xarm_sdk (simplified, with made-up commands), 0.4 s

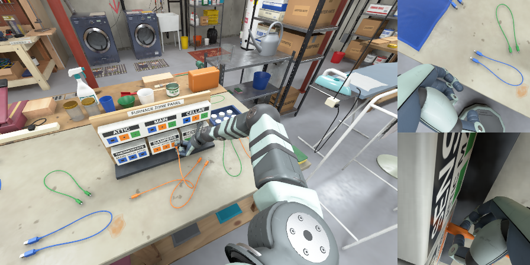R 595 -340 74, 77 63 -8, -15 6 -99, 2, tips 14 28 90, 16 46 91, 5 38 52, -8 37 46. L 459 332 346, -20 -78 -59, -58 -39 72, 22, tips 13 -15 91, 14 -63 91, 5 -37 63, -8 -34 56. Base. Head -43 43. Camera 111 -55 685, 53 -50 -68, -68 -73 0
right.set_servo_cartesian([595.1, -340.5, 73.7, -94.4, 7.9, -51.5])
right.set_gripper_position(16)
right.move_thumb(13.7, 27.8, 89.9)
right.move_index(15.7, 46.4, 90.6)
right.move_middle(5.3, 37.6, 52.3)
right.move_ring(-8.3, 36.7, 46.4)
left.set_servo_cartesian([458.8, 332.1, 345.7, 129.1, -22.0, -31.5])
left.set_gripper_position(230)
left.move_thumb(13.2, -15.5, 90.7)
left.move_index(13.6, -63.0, 91.4)
left.move_middle(5.2, -36.8, 62.9)
left.move_ring(-8.5, -33.8, 55.8)
base.move(0.0, 0.0, 0.0)
head.move(-43.0, 43.0)

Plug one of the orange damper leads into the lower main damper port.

right.set_servo_cartesian([601.7, -344.0, 75.5, -94.8, 7.9, -50.5])
right.set_gripper_position(0)
right.move_thumb(16.7, 46.8, 78.9)
right.move_index(19.8, 29.4, 78.9)
right.move_middle(5.3, 37.6, 52.2)
right.move_ring(-8.3, 36.7, 46.3)
left.set_servo_cartesian([460.4, 331.5, 345.1, 129.1, -21.9, -31.5])
left.set_gripper_position(229)
left.move_thumb(13.2, -15.2, 90.9)
left.move_index(12.9, -63.0, 91.5)
left.move_middle(5.2, -36.8, 63.0)
left.move_ring(-8.6, -33.4, 55.4)
base.move(0.1, 0.2, 0.0)
